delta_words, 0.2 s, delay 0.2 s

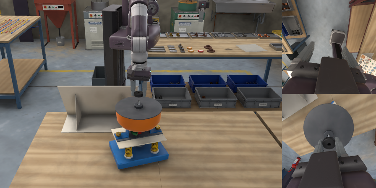R 0 578 1162, 0 100 1, 98 0 -21, 41. L 428 433 2057, 0 100 0, -22 0 -97, 94. Base. Camera 914, 1 45 89, 100 -2 0

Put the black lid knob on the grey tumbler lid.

R right 1 down 1 tipaway 0 close 10 L right 0 tipaway 0 B500500500
